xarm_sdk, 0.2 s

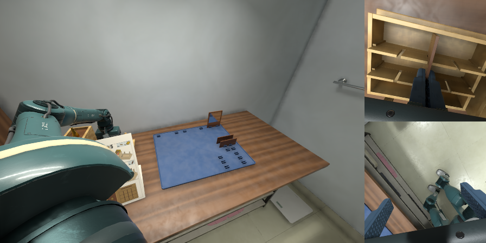R 370 -278 420, -1 -1 -100, -76 -65 1, 110. L 268 721 76, 0 0 -100, -79 61 0, 3. Base. Head 40 34. Camera 97 57 623, 63 53 -56, 64 -77 0
right.set_servo_cartesian([370.1, -277.9, 419.9, 179.5, -0.1, -49.8])
right.set_gripper_position(850)
left.set_servo_cartesian([267.8, 720.6, 76.1, -179.7, -0.1, -127.8])
left.set_gripper_position(22)
base.move(0.0, 0.0, 0.0)
head.move(40.0, 34.0)

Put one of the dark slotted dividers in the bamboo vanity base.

right.set_servo_cartesian([370.0, -278.0, 419.9, 179.5, -0.1, -49.8])
left.set_servo_cartesian([267.8, 720.6, 71.1, -179.8, -0.1, -127.9])
left.set_gripper_position(1)
